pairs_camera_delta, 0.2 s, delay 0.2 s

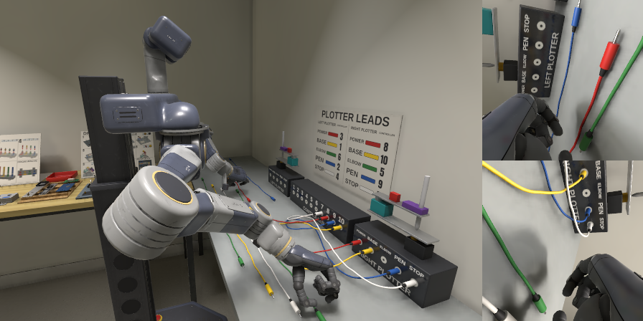R 179 318 528, 20 89 -40, 96 -11 24, 10, tips 18 29 106, 17 65 108, 7 43 74, -10 40 66, -21 39 60. L -20 125 1230, -12 55 83, -97 10 -21, 10, tips 17 -29 107, 17 -65 108, 6 -44 74, -10 -40 66, -21 -39 59. Base. Camera 486, -1 -96 -27

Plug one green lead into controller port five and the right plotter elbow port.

R: position x=+1 y=+34 z=+6 rotation rx=-0.1 ry=+0.6 rz=-0.3 grip=+1 thumb thumb_x=+0 thumb_y=-1 thumb_z=+1 index index_x=+0 index_y=+0 index_z=+0 middle middle_x=+0 middle_y=+0 middle_z=+0 ring ring_x=+0 ring_y=+0 ring_z=+0 little little_x=+0 little_y=+0 little_z=+0 | L: position x=-1 y=+33 z=+10 rotation rx=+0.0 ry=-2.5 rz=-1.2 grip=+1 thumb thumb_x=+0 thumb_y=+0 thumb_z=+0 index index_x=+0 index_y=+0 index_z=+0 middle middle_x=+0 middle_y=+0 middle_z=+0 ring ring_x=+0 ring_y=+0 ring_z=+0 little little_x=+0 little_y=+0 little_z=+0 | base forward=+0 left=+0 turn_left=+0.0
